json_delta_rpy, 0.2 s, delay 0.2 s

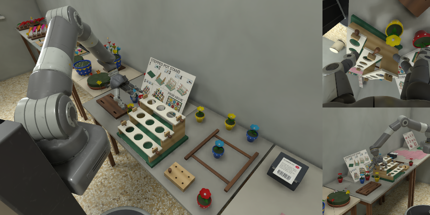R 604 99 161, -23 -46 -86, 97 -8 -22, 97, tips 0 -61 176, 30 120 161, 0 59 178, -30 125 157. Base. Camera -200 -419 856, 72 28 -63, 31 -95 -6

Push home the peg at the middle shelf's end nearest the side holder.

{"arm": {"position": {"x": -3.2, "y": -5.9, "z": 2.6}, "rotation": {"roll": 6.4, "pitch": -0.3, "yaw": 9.2}, "index": {"index_x": 0.0, "index_y": -1.4, "index_z": 1.2}}}
